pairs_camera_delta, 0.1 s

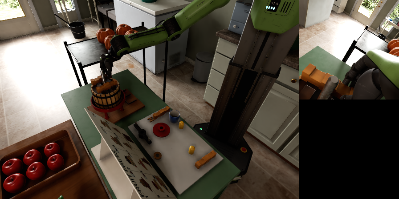R -224 -135 936, -10 77 63, -64 -54 55, 16, tips 16 30 124, 24 61 126, 6 61 125, -10 43 55. Base. Camera 771, -2 -73 -68

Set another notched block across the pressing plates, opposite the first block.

position x=+0 y=+2 z=+2 grip=-15 thumb thumb_x=+3 thumb_y=+25 thumb_z=-9 index index_x=-2 index_y=-14 index_z=-5 middle middle_x=-1 middle_y=-11 middle_z=-5 ring ring_x=+0 ring_y=+0 ring_z=+0 | base forward=+0 left=+0 turn_left=+0.0
